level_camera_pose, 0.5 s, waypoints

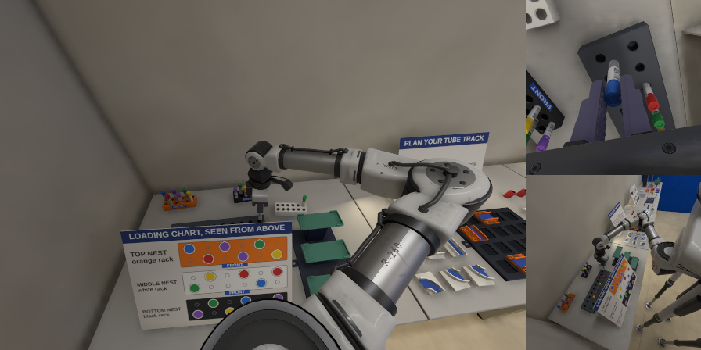R -9 520 402, -1 100 0, -2 -1 -100, 15. Base. Camera 1466, 0 67 74, 100 0 0
R498630351499600500498499400015 B500500500

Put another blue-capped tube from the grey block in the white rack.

R517636371498600500498500400011
